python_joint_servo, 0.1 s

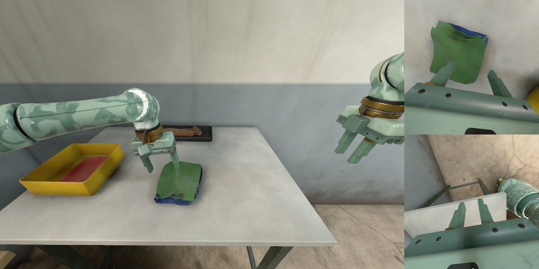R joints 129 66 -94 95 151 -134 -10, 513 -400 1003, 1 -1 -100, -100 0 -1, 29. L joints 119 34 -97 97 135 -100 91, 545 126 921, 0 -12 -99, 3 99 -12, 79. Torso joints 190. Base. Head 0 32. Camera 226 0 1244, 85 0 -52, 0 -100 0
right.servo_j([2.254, 1.145, -1.647, 1.659, 2.631, -2.347, -0.167])
right.gripper.move(0.029)
left.servo_j([2.072, 0.596, -1.688, 1.688, 2.361, -1.749, 1.585])
left.gripper.move(0.079)
torso.move(0.190)
base.move(0.000, 0.000, 0.000)
head.move(0.000, 0.551)

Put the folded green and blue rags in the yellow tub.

left.servo_j([2.067, 0.596, -1.689, 1.691, 2.354, -1.744, 1.587])
head.move(-0.002, 0.551)
